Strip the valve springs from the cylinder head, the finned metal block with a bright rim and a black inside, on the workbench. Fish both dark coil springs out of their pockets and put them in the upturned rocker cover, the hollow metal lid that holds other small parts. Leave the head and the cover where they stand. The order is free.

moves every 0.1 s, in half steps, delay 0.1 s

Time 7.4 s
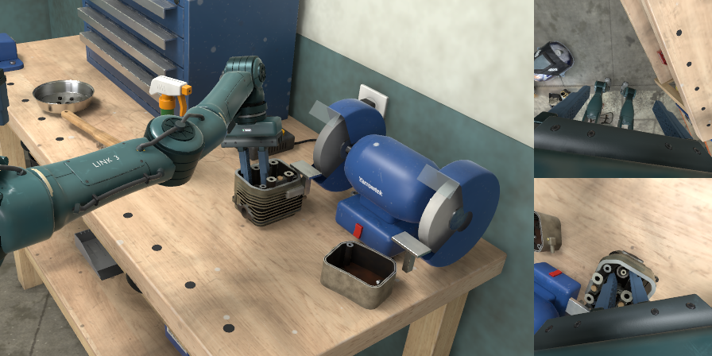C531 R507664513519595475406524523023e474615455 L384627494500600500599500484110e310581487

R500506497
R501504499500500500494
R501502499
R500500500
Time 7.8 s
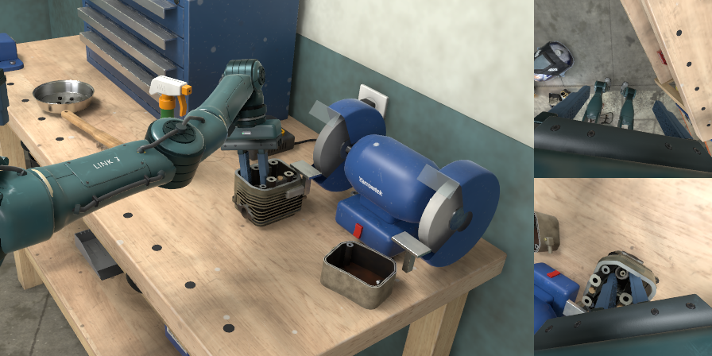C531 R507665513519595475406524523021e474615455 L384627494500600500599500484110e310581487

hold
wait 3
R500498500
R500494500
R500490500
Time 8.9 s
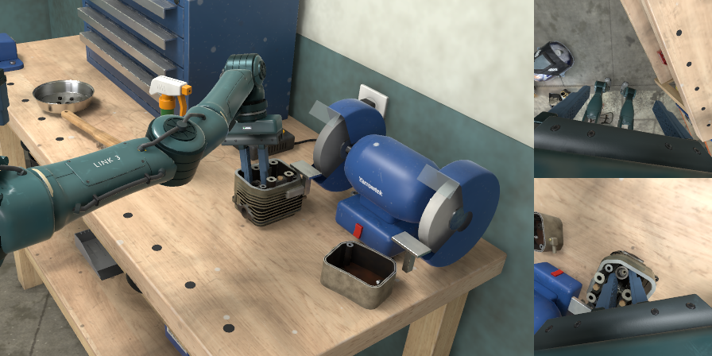C531 R507661513519595475406524523021e475614454 L384627494500600500599500484110e310581487

R500442494500498500500
R505432489499494501500
R520438470496482502500
R541456448492472503500
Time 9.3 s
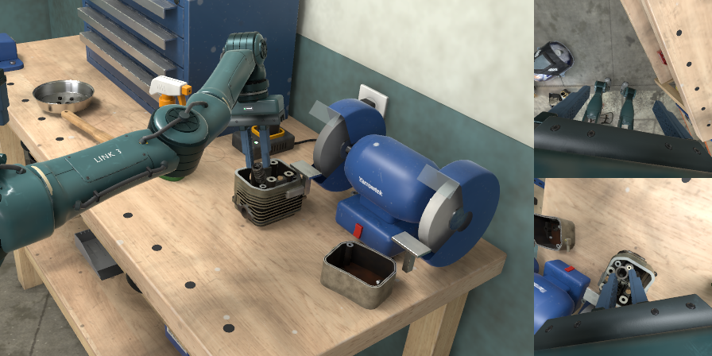C531 R508650512519595476405524521021e476609453 L384627494500600500599500484110e310581487

R562480426490462505500
R573496417489454506500
R581508411486450506500
R582514416486450506500
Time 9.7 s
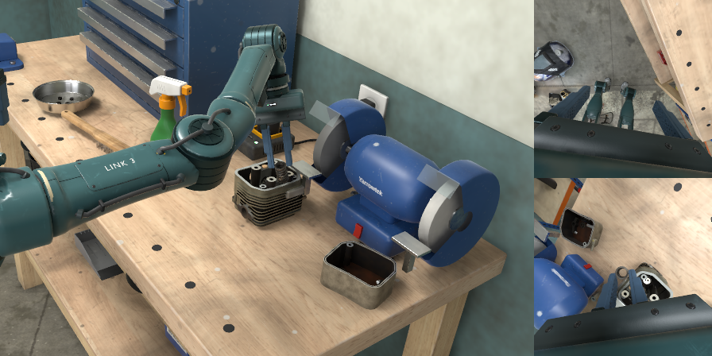C531 R519644498523594475403522494021e487608441 L384627494500600500599500484110e310581487

R581518423486454506500
R580520427486456506500
R575522436487460505500
R566522444490464505500
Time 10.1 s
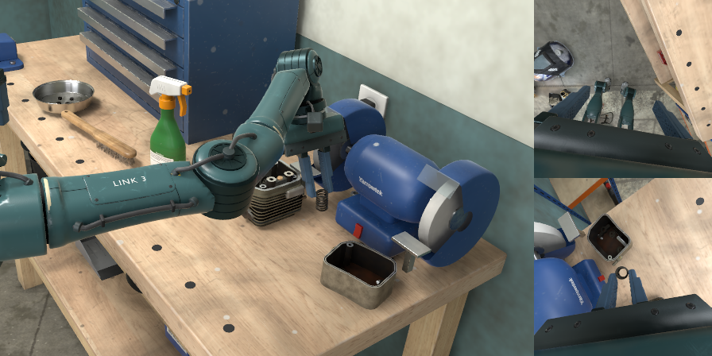C531 R537648482527592473410515460021e495609427 L384627494500600500599500484110e310581487

R555518456490472505500
R544514468492478503500
R525508482496486502500
R511504491
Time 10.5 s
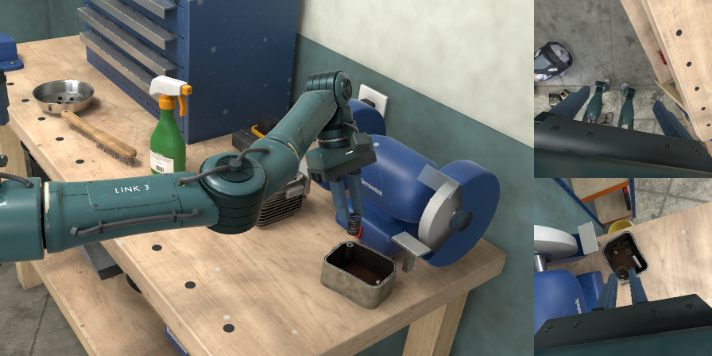C531 R549652472530591472421507439021e497610421 L384627494500600500599500484110e310581487

R503502497500498500500
hold
R500500500
hold
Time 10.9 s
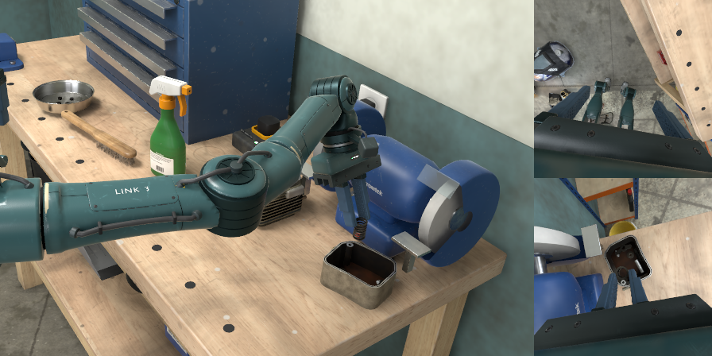C531 R550652471530591472422507438021e497610420 L384627494500600500599500484110e310581487

hold
R500502500
R500508500
R501524496500500506500
R503540491500498508500
R504554493502498507500
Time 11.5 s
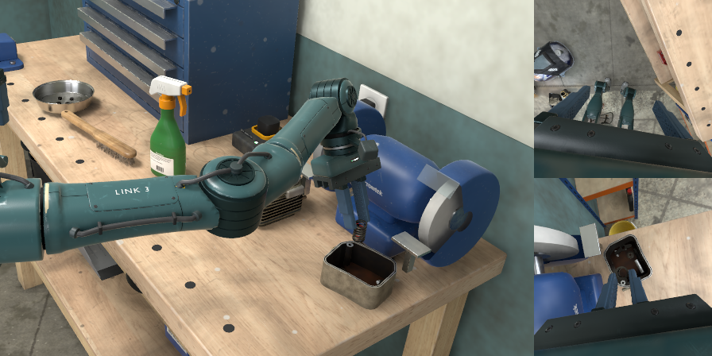C531 R550654471529591472422506438021e497611420 L384627494500600500599500484110e310581487

R507558493
R505556494
R504550496
R503538497
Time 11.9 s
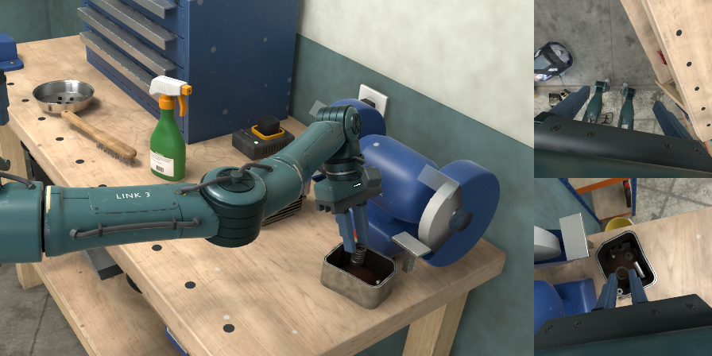C531 R551666469527592473422504437021e497614420 L384627494500600500599500484110e310581487

R501526499
R501514499
R500506500500502500510
R500500500500502500508
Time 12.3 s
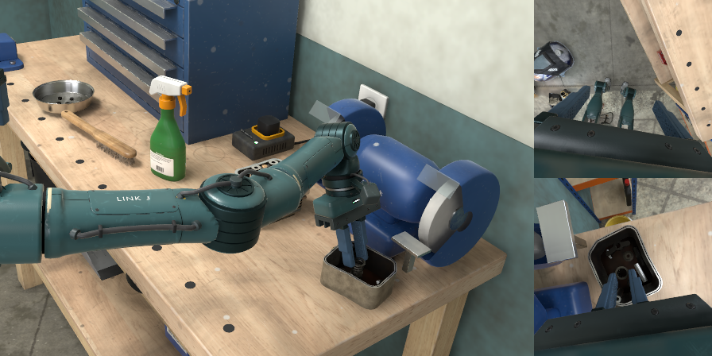C531 R552672469526593473422504437021e497616420 L384627494500600500599500484110e310581487

hold
hold
hold
R500496500
R500490500
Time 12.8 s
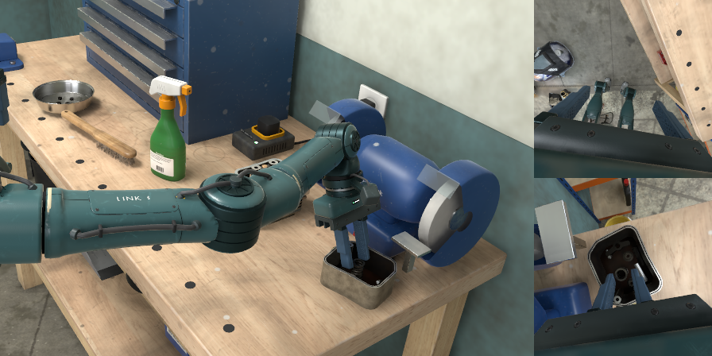C531 R552672469526593473422504438029e497616420 L384627494500600500599500484110e310581487

R497470503
R495446506
R488426516500498500500
R480420527501498501482
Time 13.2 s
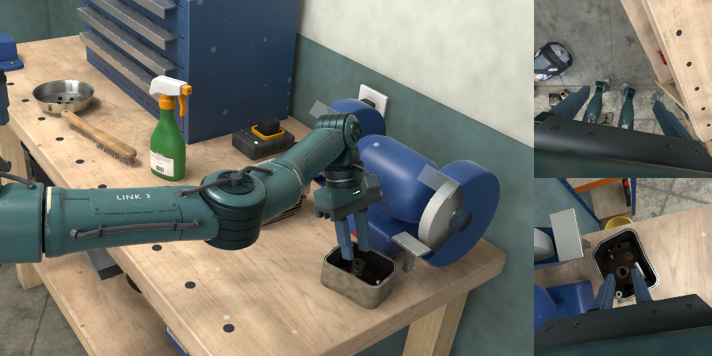C531 R551664470526593473422504438029e497613420 L384627494500600500599500484110e310581487

R465432549503496500500
R452448568504496498500
R443464584506494497500
R438476590507494496500
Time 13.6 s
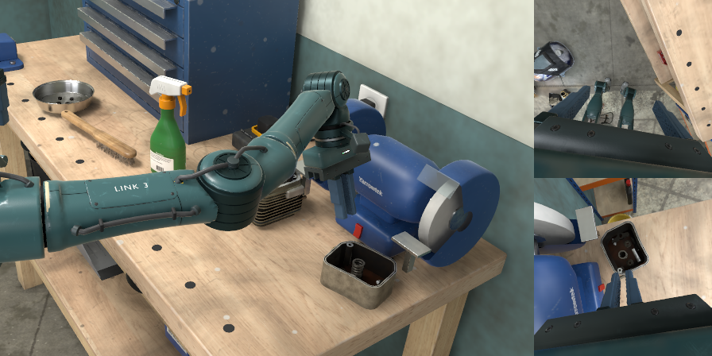C531 R544652479527593475423506436011e496610425 L384627494500600500599500484110e310581487

R435484592507494496500
R435488592508496497500
R435492595508496497500
R436498594507494496500
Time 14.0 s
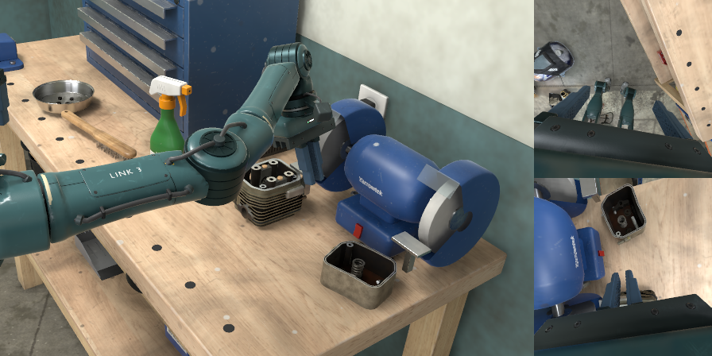C531 R531647498531593482426511434011e490608437 L384627494500600500599500484110e310581487

R442508588507494496500
R450516579507496498500
R469522559504498498500
R484526540503498497500
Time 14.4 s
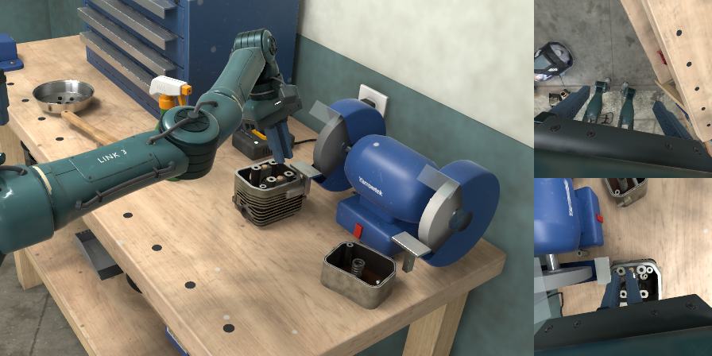C531 R518648516534593488429517432011e479607451 L384627494500600500599500484110e310581487

R496524521
R502518510
hold
hold
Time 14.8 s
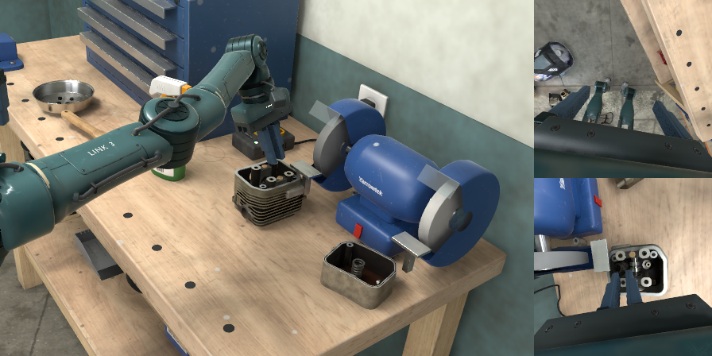C531 R516653521535593489429518432011e472608457 L384627494500600500599500484110e310581487

R500500500
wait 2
R500502500
R501502499
R506506497
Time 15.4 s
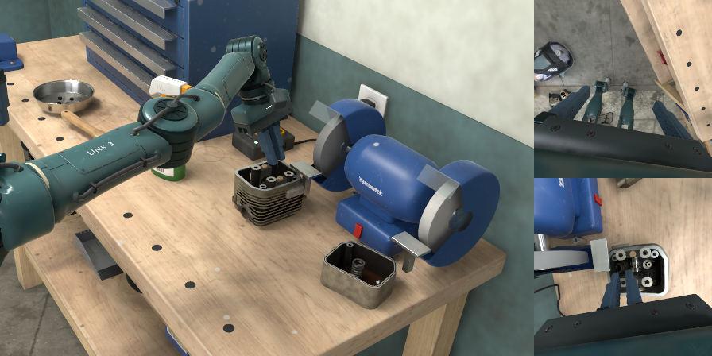C531 R516653522535593489430518431011e472608457 L384627494500600500599500484110e310581487

R508510494
R508518494
R510522495
R508522497
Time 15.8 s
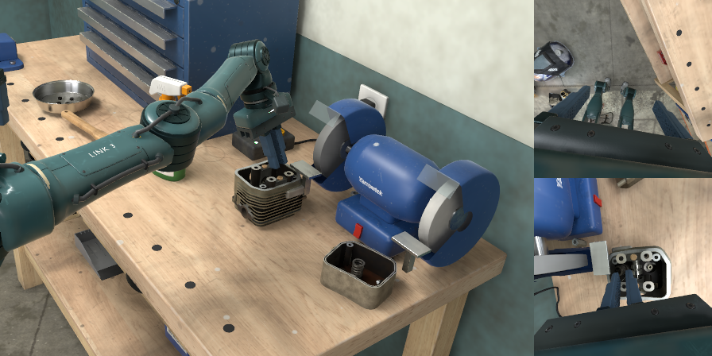C531 R518655521535593489429518431011e473609456 L384627494500600500599500484110e310581487

R507520498
R507520498
R507518498
R506512500
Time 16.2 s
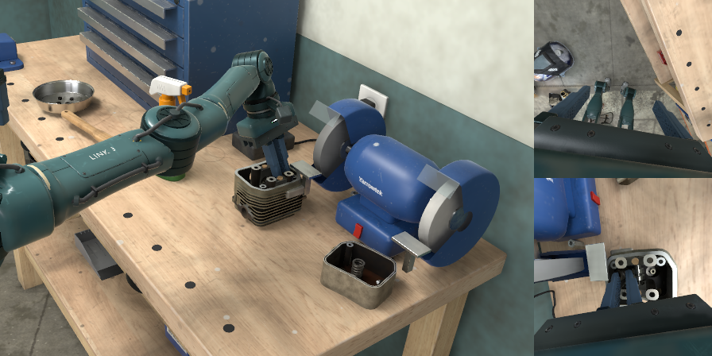C531 R519660520535593489430518431011e473611456 L384627494500600500599500484110e310581487

R503508500
hold
hold
hold
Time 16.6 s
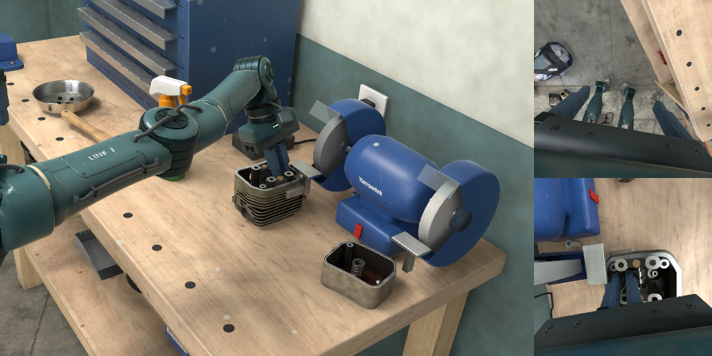C531 R520662520535593489430518431011e472612456 L384627494500600500599500484110e310581487

hold
R501502501
R501504501
R501504501
R501506501
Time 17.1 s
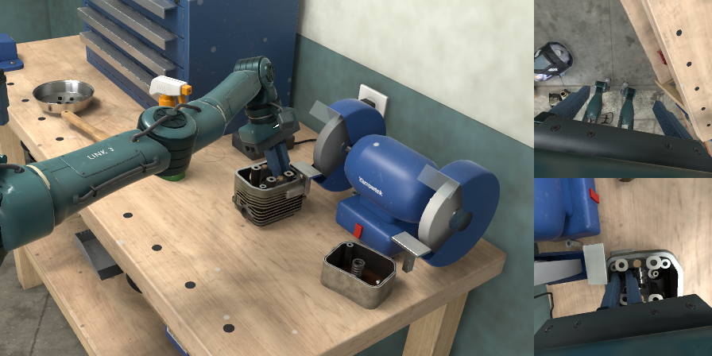C531 R520662520535593489430518431011e472612457 L384627494500600500599500484110e310581487

R503510500500502500500
hold
R501506499
hold
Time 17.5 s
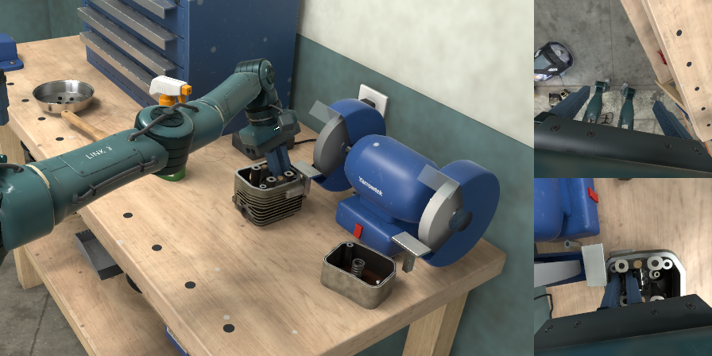C531 R521663520535593489429518432011e470612458 L384627494500600500599500484110e310581487

hold
R501504499500500500497
hold
hold
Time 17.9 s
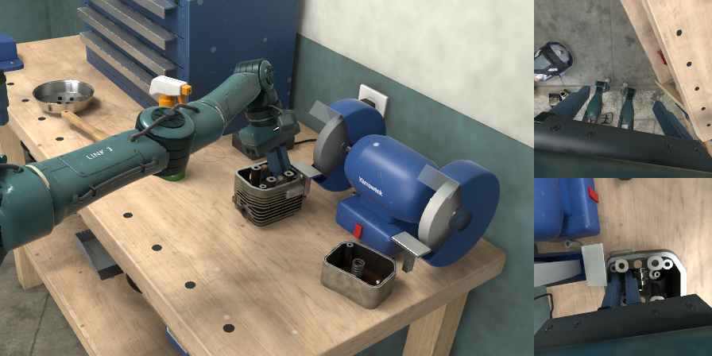C531 R521663520535593489429519432008e471612457 L384627494500600500599500484110e310581487

hold
hold
hold
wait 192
R500506500499500501497
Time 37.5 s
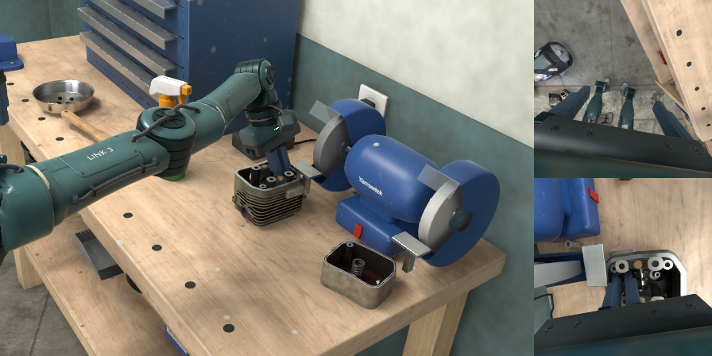C531 R521663520535593489429519432008e471612457 L384627494500600500599500484110e310581487

hold
R500504500
hold
R500504500
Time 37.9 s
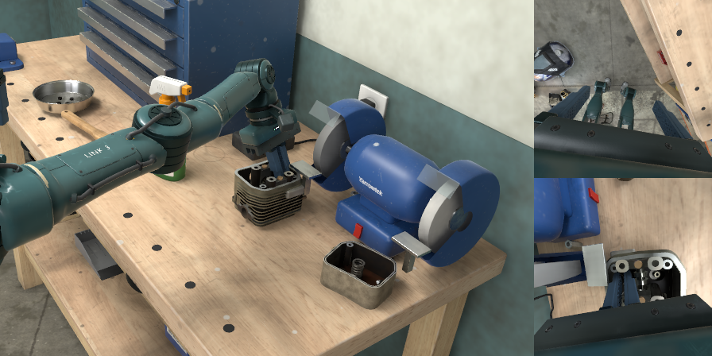C531 R521663520535593489429518432006e470612458 L384627494500600500599500484110e310581487

hold
R500502500
hold
R500500500501500501507
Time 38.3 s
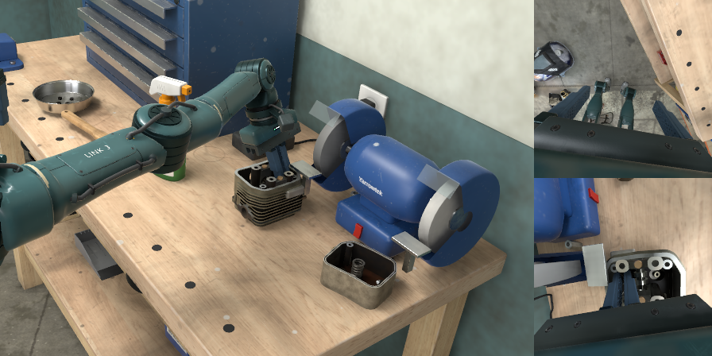C531 R521663520535593489429518432006e470612458 L384627494500600500599500484110e310581487

R501498501
R501496501
R499494501500500497500
R499492501501500496500
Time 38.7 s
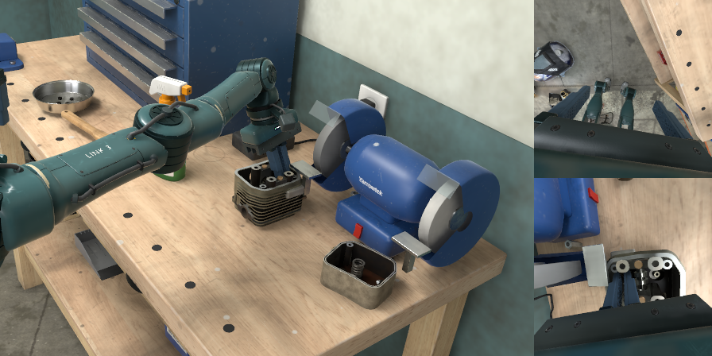C531 R521663520534593489429518432006e470611458 L384627494500600500599500484110e310581487

R499492499504500496500
R499490499505500494497
R499492499504500493500
R499496499503500494500
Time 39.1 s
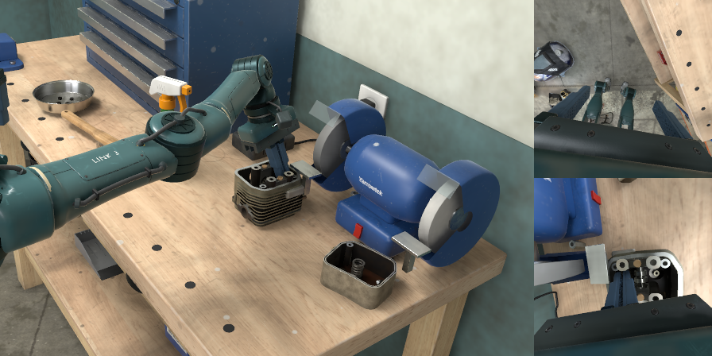C531 R520661520538592491430522432000e476612453 L384627494500600500599500484110e310581487

R499498499
hold
hold
hold
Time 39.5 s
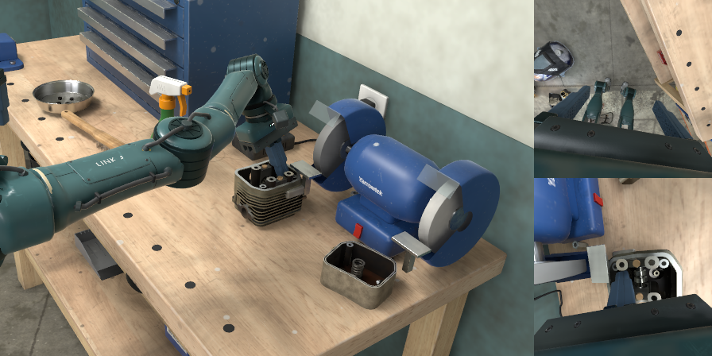C531 R520660520540591493430525433000e478613451 L384627494500600500599500484110e310581487

R500502500500500500511
hold
R500504500
R500506500499502501500
R500508500496504502500
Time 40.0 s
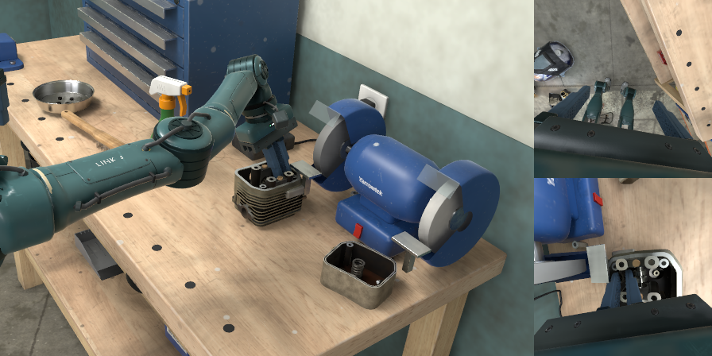C531 R520661520540591493430525433011e478613451 L384627494500600500599500484110e310581487

R500508500496504502500
R501508501497504500500
R501508501497502500500
R501508501
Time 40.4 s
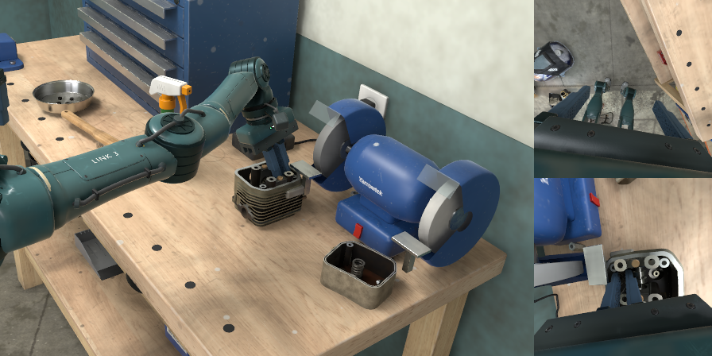C531 R520662520539592489428523434011e474613455 L384627494500600500599500484110e310581487

R503508500
R504506498
R503506500
hold
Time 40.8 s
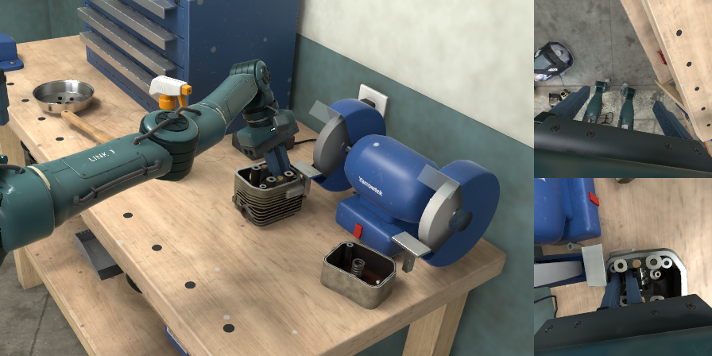C531 R521663520539591488428522434011e472613456 L384627494500600500599500484110e310581487

hold
hold
R500502497
R498502496500500500495
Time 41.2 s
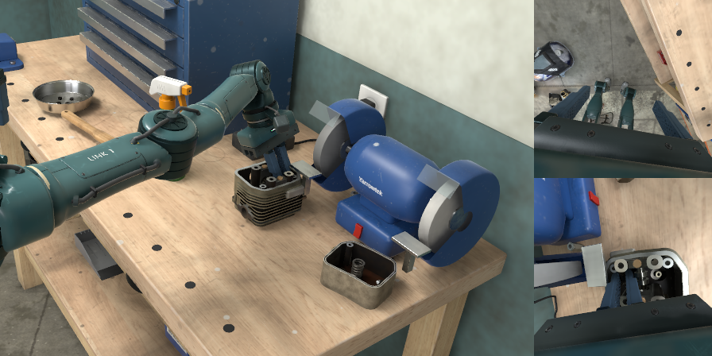C531 R521664520539591488428522434011e472613457 L384627494500600500599500484110e310581487

hold
R499502499
hold
hold
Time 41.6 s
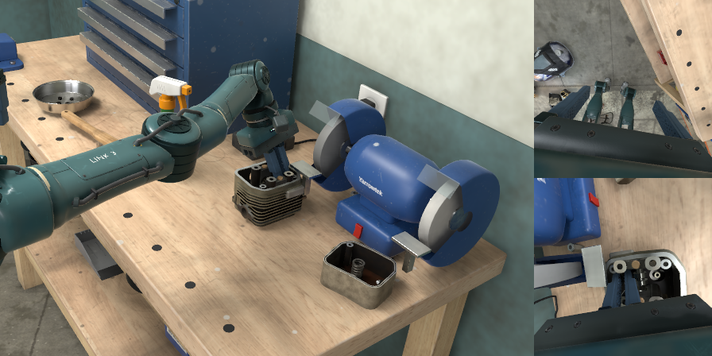C531 R521663520539591489428523434008e473613455 L384627494500600500599500484110e310581487

hold
hold
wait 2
R501502501
R500500503
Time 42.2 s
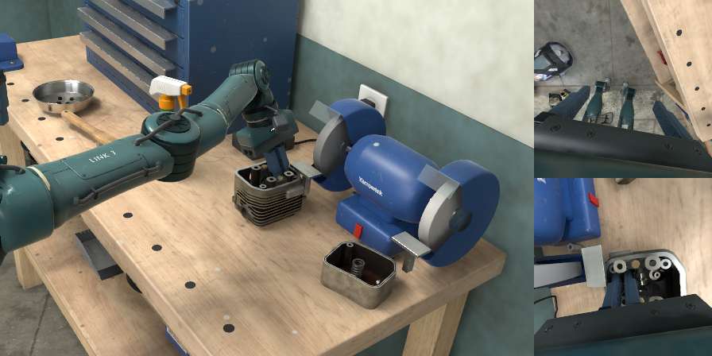C531 R521663520539591488428522434008e473613456 L384627494500600500599500484110e310581487

R500496503
R500494503
R501492501
R500494500501500499500
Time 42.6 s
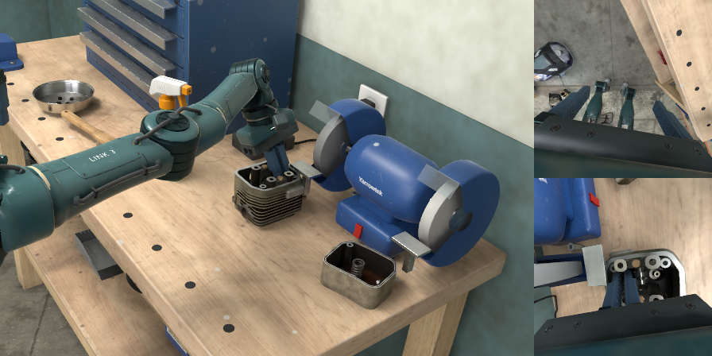C531 R521663520539591488428522434007e473613456 L384627494500600500599500484110e310581487

hold
hold
R501500501
hold
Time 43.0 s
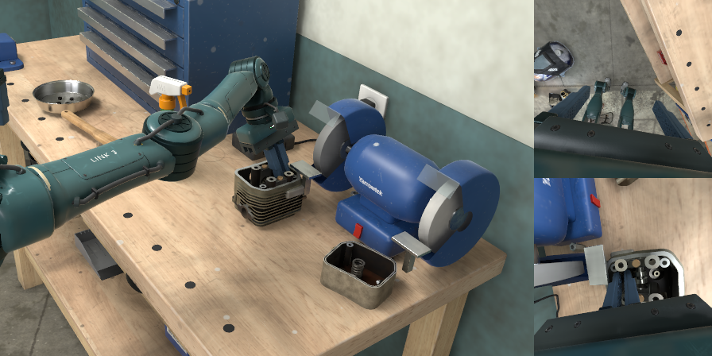C531 R520662520539591489428523434007e474613455 L384627494500600500599500484110e310581487

hold
hold
R499498501
hold
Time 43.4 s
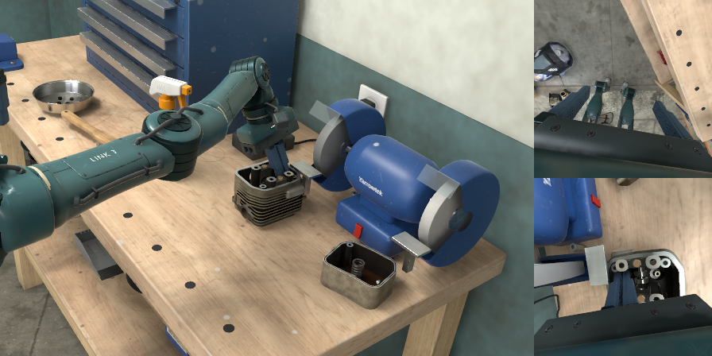C531 R521662520539591489428523434003e473612455 L384627494500600500599500484110e310581487

hold
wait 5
R500500500500500500508
hold
hold
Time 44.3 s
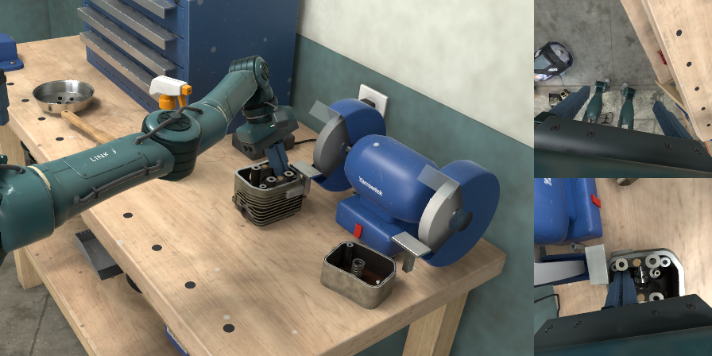C531 R521661520539591489428523434005e473612455 L384627494500600500599500484110e310581487

hold
R500502500
R500504500
R500506500499500501500
R501508499
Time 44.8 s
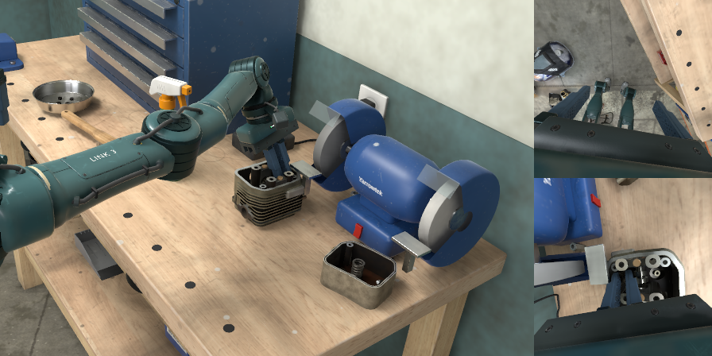C531 R521662520539591489428523434011e473612456 L384627494500600500599500484110e310581487

R501508499
hold
R503504500
R503504500
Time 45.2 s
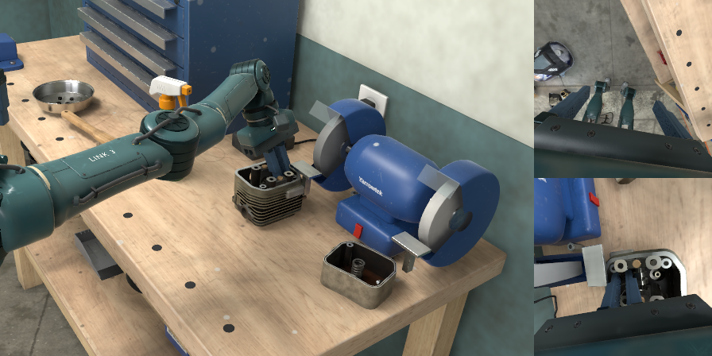C531 R521663520539591488428522434011e473613456 L384627494500600500599500484110e310581487

R500504500
hold
hold
hold
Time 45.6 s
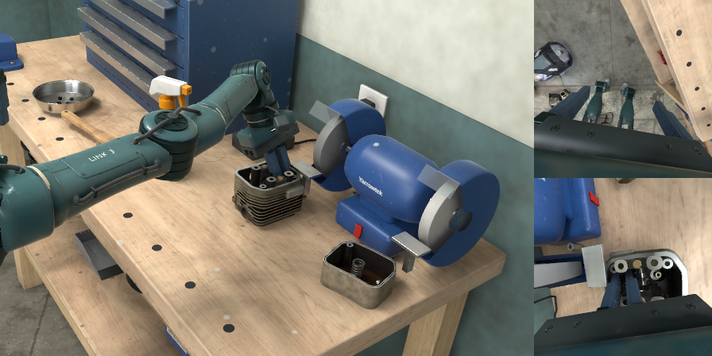C531 R521664520539591488428522434011e472613456 L384627494500600500599500484110e310581487

hold
R499502499500500500496
R497500497
R497500497499500501500
